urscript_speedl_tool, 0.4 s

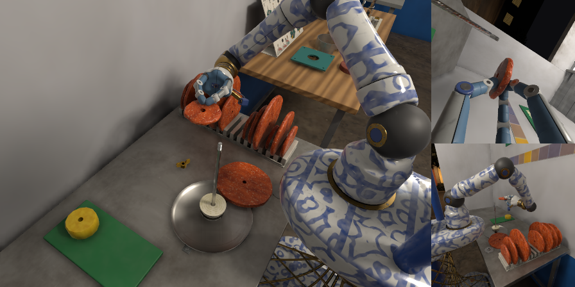R 6 411 545, -28 -9 -96, 2 -100 9, 5, tips 0 -18 146, 5 4 145, -5 4 145. Base. Camera 767, 5 71 70, 100 -7 0

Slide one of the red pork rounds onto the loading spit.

speedl(in_tool([0.022, -0.004, 0.017, 0.00, 0.00, 0.00]), a=5)
rq_move(235)
set_thumb([0.000, 0.000, 0.000])
set_index([0.000, 0.000, 0.000])
set_middle([0.000, 0.000, 0.000])
set_base([0.000, 0.000, 0.000])
